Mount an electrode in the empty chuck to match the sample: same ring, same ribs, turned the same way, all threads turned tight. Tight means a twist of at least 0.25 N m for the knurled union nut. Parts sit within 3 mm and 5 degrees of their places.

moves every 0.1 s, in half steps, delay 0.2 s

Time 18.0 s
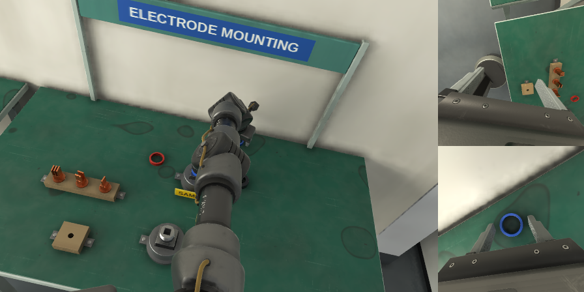C550 R550723448518591538590500456070e523645361 L374663338500600500552500585110e329574301

R500500500500500500460
R500500500500500500460
R500500498500500500460
R500500498500500500460
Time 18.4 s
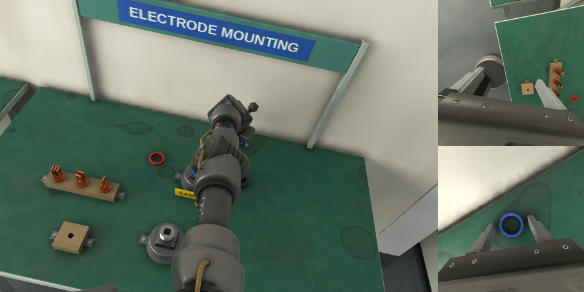C550 R550724449518591538590500456060e523645361 L374663338500600500552500585110e329574301

R500500500500500500490
R500500500500500500490
R500500500500500500490
hold
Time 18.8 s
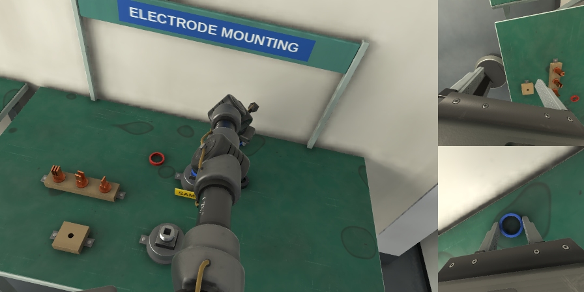C550 R549724449518591538590500456048e523645361 L374663338500600500552500585110e329574301

hold
hold
hold
R502478498e522464506
R500454492500502500500
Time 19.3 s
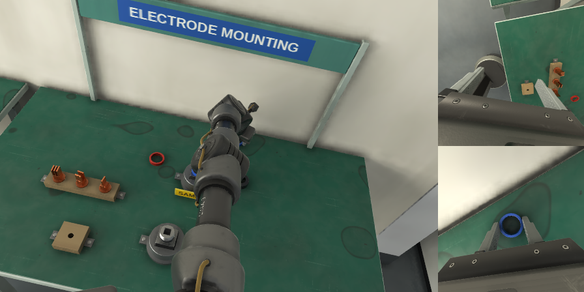C550 R550724449518591538590500456048e523645361 L374663338500600500552500585110e329574301

R490440478500506500500
R480440464498506500500e588426488
R472436450498508500500
R466434434500512500500
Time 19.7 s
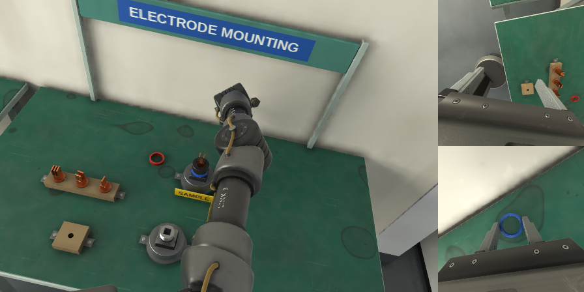C550 R548713444520590538588500453048e538629361 L375663338500600500552500585110e329574301

R460434424500514500500
R460436420498516502500e542448482
R460436420498518502500e526448486
R460438420498516500500e512436488
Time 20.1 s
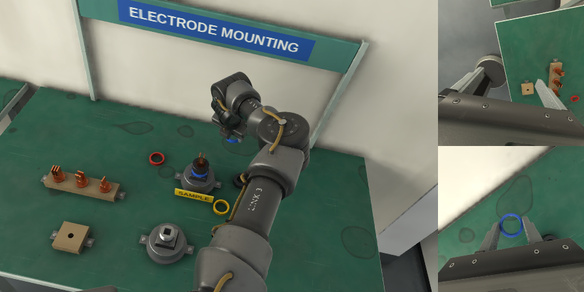C550 R540699430523590537583501445048e553617355 L375663338500600500552500585110e329574300

R460440420496516500500e496424492
R460440418496518500500e488418492
R458450414496518500500e480420492
R456470408496520500500e468422494
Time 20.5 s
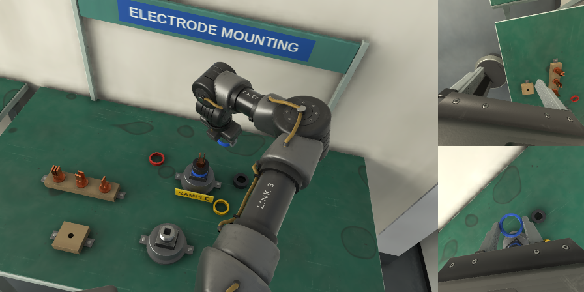C550 R531685413527590534577501436048e555602353 L375663338500600500552500585110e329574301

R454488402496522500500e458436500
R452502400498522500500e450448504
R454514400498520500500e446468510
R454526402496520500500e436476514
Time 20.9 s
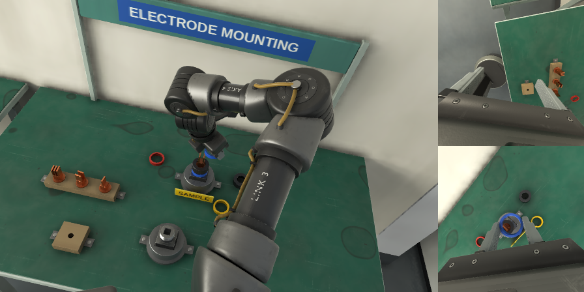C550 R521681393531590530567502426048e547588352 L375663338500600500552500585110e329574301

R454534404496520500500e424486520
R454538404496522500500e420498522
R454540404496522500500
R454538404498520500500
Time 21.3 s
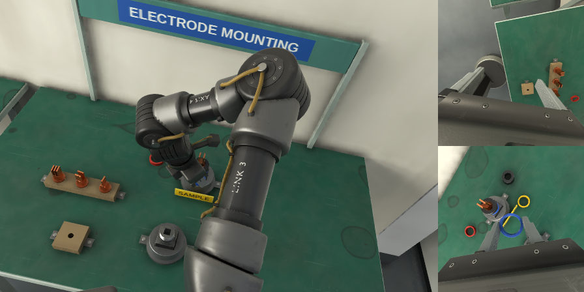C550 R511687373534590525557501418048e532585356 L375663338500600500552500585110e329574301

R456538408498518500500
R460534416498518500500e406522514
R466530430498516498500e410510508
R472524444498512498500e418506500
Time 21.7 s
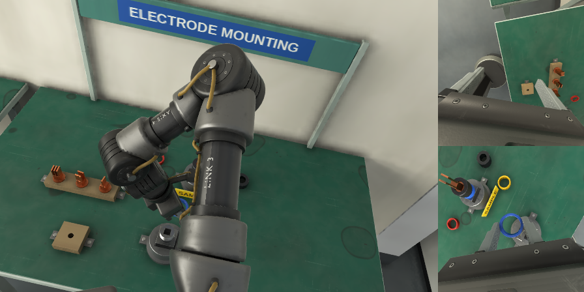C550 R502694354537591520546501411048e514589360 L375663338500600500552500585110e329574301

R484516464498508500500e452506498
R494508484
hold
hold
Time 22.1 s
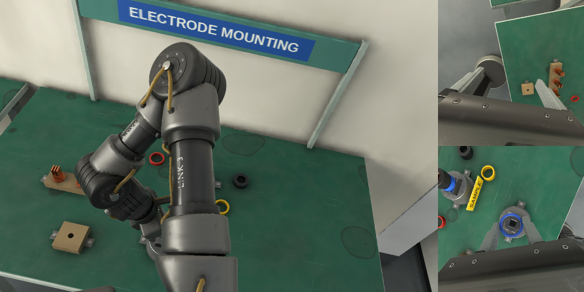C550 R498698346539591517540500408048e502590360 L374663338500600500552500585110e329574301

hold
R500504500
R502510500500502500500
R502516500500512500500
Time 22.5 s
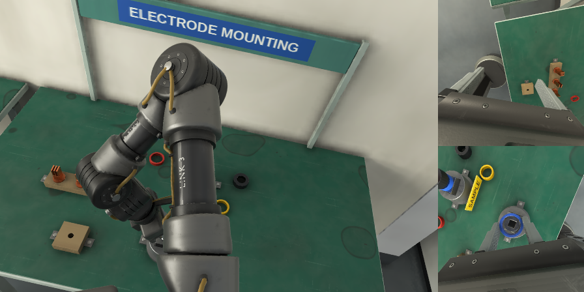C550 R498698346539591517540500408048e502591360 L374663338500600500552500585110e329574301

R502520500500522500500
R502516500500532500500
R500512498500536500500
R498510498500538500500
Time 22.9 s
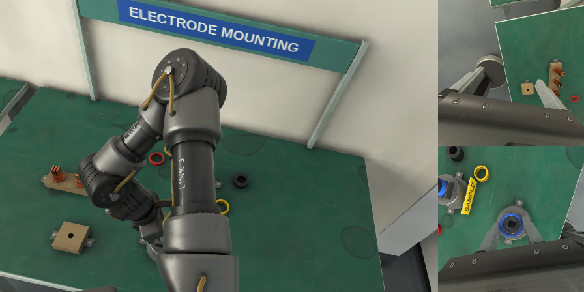C550 R498702346541591511526500403048e503594361 L375663338500600500552500585110e329574301

R500512498500540500500
R502514500500540500500
R502520500500538500500
R500522498500534502500e514518504
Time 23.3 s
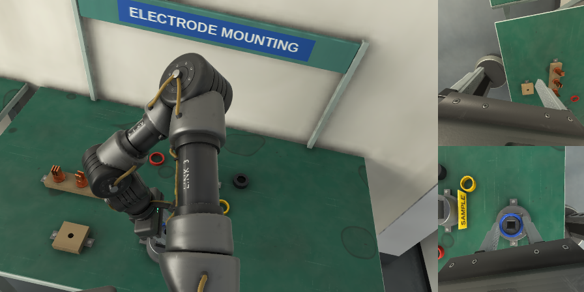C550 R498704346543591499497500400048e507597362 L374663338500600500552500585110e329574301

R500522498500528502500
R500516500500518500500
R500510500500510500500
hold
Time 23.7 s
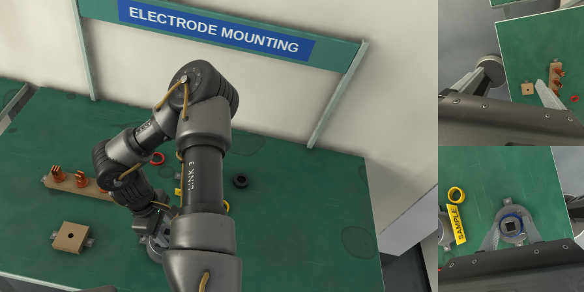C550 R498709346541591490476500403048e510601363 L374663338500600500552500585110e329574301

hold
R500504498500500500522
hold
hold
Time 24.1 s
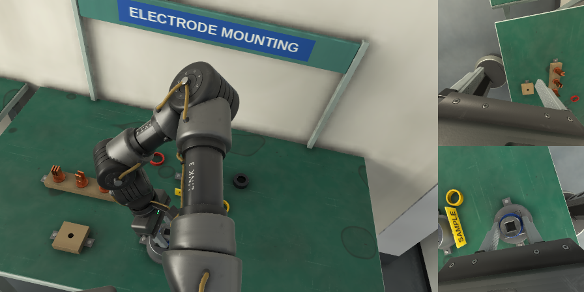C550 R498709346541591490475500403052e510601363 L374663338500600500552500585110e329574301

hold
R500486500
R500462500
R494442504500500502500
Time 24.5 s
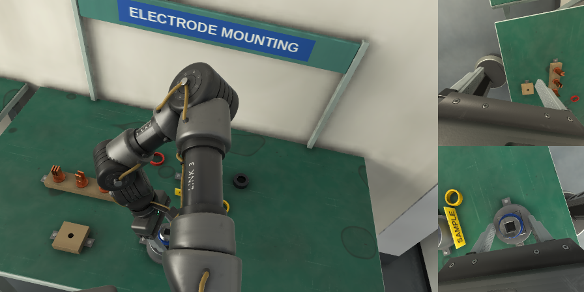C550 R498708345541591489475500403070e510601363 L374663338500600500552500585110e329574301

R486434508
R466446520502500506470
R436470538502502512500
R412492554504504516500e468492496
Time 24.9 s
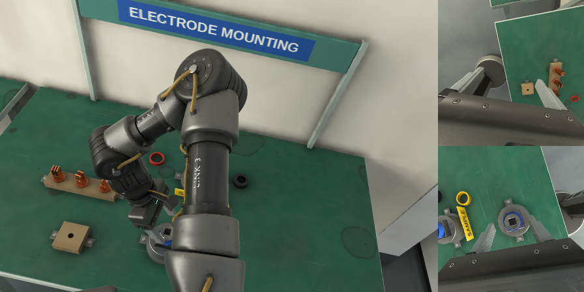C550 R495696348539592490475500403070e512591360 L375663338500600500552500585110e329574301

R404504560504504516500e456502498
R400506562506502518500e454508500
R400506560506502518500
R400508560506502518500
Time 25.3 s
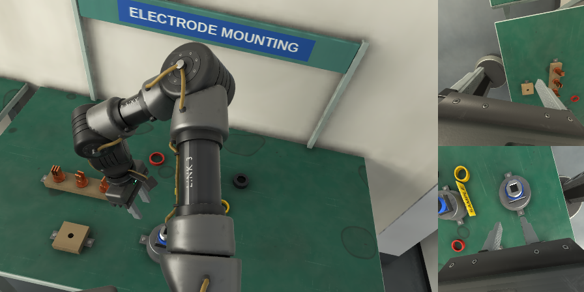C550 R475696360528596492472500404040e504590360 L374663338500600500552500585110e329574300

R402508560506502518500
R402508562506504518500
R402508562508504518500
R406508558508502518500e446520492
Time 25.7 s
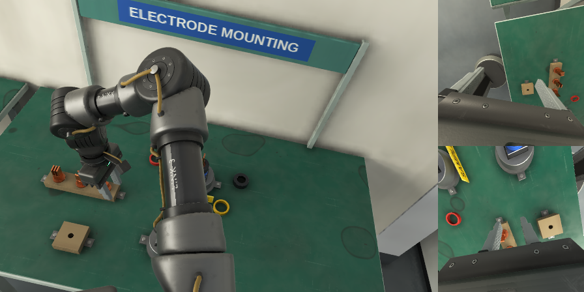C550 R454697373515599495470499405040e493595360 L375663338500600500552500585110e329574301

R412506552506502518500
R426508546506502514500
R444512536506502510500
R464510524504502508500
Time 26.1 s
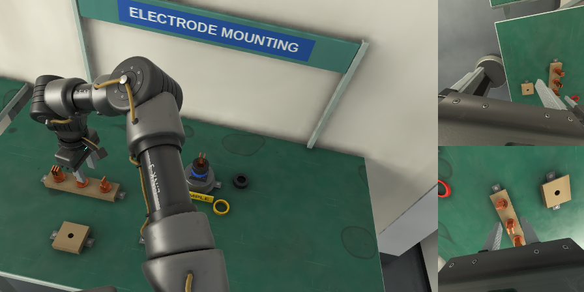C550 R435698384503600498469500405040e482600358 L374663338500600500552500585110e329574300

R484506510
hold
hold
hold
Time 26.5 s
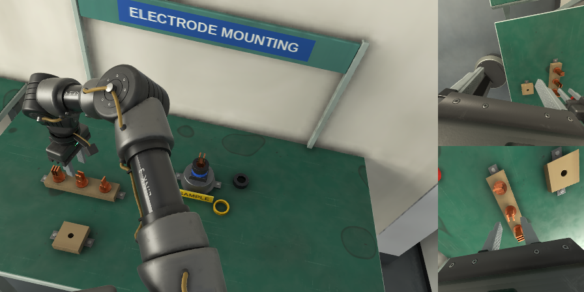C550 R430700387500600500468500405040e479603358 L374663338500600500552500585110e329574301

R500518500500502500500
R502536500
R502550500500502500500
R500554502
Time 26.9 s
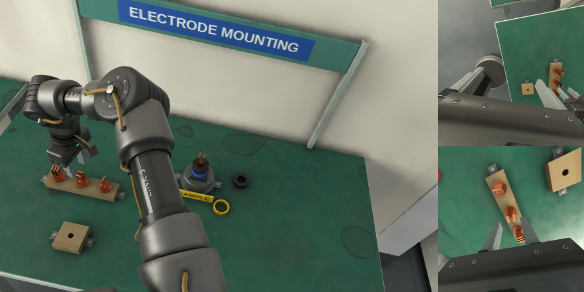C550 R430703387500600500467500406040e479606358 L374663338500600500552500585110e329574300

R500550500e496544504
R500542500e500544504
R500532498e500532502
R502524498e498516500
